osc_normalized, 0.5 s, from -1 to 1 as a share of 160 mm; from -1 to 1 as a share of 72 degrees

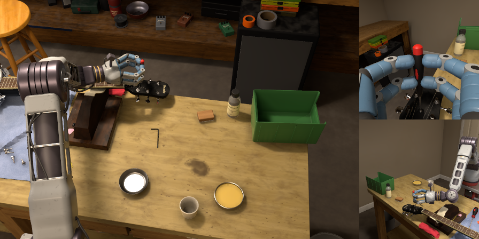R 981 0 174, 53 -83 -17, -84 -53 -7, 9, tips 18 -13 130, 18 12 130, -18 9 131, -18 -10 131. Base. Camera 5 -371 1194, 60 15 -79, 21 -98 -2

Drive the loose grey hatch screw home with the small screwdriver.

[-0.018, -0.007, 0.013, -0.004, 0.050, -0.280, 1.00, 0.000, 0.000, 0.000, 0.000, 0.000, 0.000, 0.000, 0.000, 0.000, 0.000, 0.002, 0.006, 0.000, 0.000, 0.000]
